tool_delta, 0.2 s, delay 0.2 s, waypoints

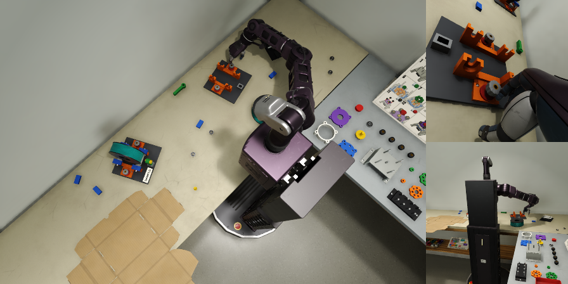R 105 1267 812, 0 100 0, -87 0 -49, 28, tips 12 12 104, 11 68 105, 6 36 62, -8 34 55, -18 33 50. Base. Camera 1305, -1 96 29, 100 1 0

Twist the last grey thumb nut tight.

R525497500501501500498t500499500i502496501m500500500r500500499l500500499 B500500500
